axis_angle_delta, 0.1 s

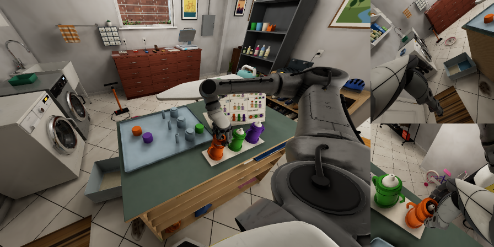R 418 -372 143, 0 0 -100, -100 -4 0, 53, tips 13 15 134, 27 85 135, 7 84 135, -12 46 60. L 425 524 251, 0 0 -100, -100 0 0, 104, tips 9 10 133, 25 -112 135, 6 -113 135, -11 -113 131. Base. Head -27 40. Camera 129 -38 578, 68 -35 -65, -45 -89 0

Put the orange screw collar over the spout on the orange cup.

right position: 0.0 0.1 -0.3; gripper: 3.9; thumb: 0.3 3.3 -0.7; index: -0.2 -1.6 -0.3; middle: -0.1 -1.6 -0.4; ring: 0.0 0.0 0.0
left position: 0.0 0.0 0.0; rotation: -0.93 0.35 0.06 0.1
